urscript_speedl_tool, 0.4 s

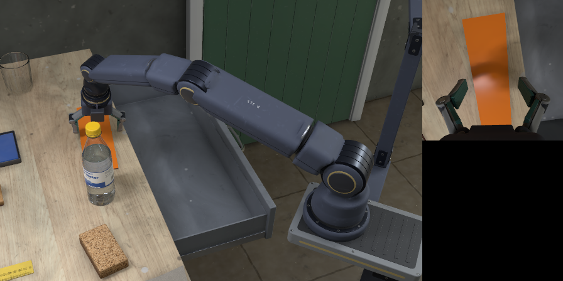R -254 1025 1165, -9 97 22, 98 6 17, 96. Camera 1931, 2 67 74, 100 -3 0

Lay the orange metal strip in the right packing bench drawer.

speedl(in_tool([-0.005, 0.006, 0.006, -0.10, -0.04, -0.02]), a=5)
rq_move(0)
